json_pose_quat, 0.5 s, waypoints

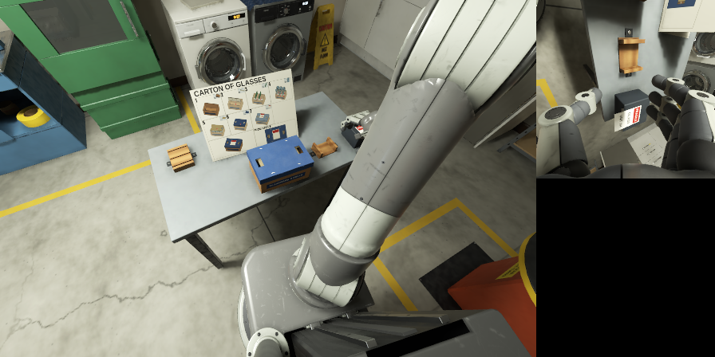R 485 -330 154, 49 7 -87, 86 13 50, 81, tips 0 -53 176, 30 51 178, 0 51 178, -30 51 178. Base. Camera 7 140 772, 52 -13 -84, -24 -97 0
{"arm": {"position": [0.485, -0.330, 0.154], "rotation": [0.171, 0.632, 0.731, 0.193], "gripper": 0.081, "thumb": [0.000, -0.053, 0.176], "index": [0.030, 0.051, 0.178], "middle": [0.000, 0.051, 0.178], "ring": [-0.030, 0.051, 0.178]}, "base": [0.000, 0.000, 0.000]}

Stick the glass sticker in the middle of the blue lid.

{"arm": {"position": [0.521, -0.423, 0.142], "rotation": [0.216, 0.647, 0.719, 0.135], "gripper": 0.082, "thumb": [0.000, -0.054, 0.176], "middle": [0.000, 0.052, 0.178], "ring": [-0.030, 0.052, 0.178]}}
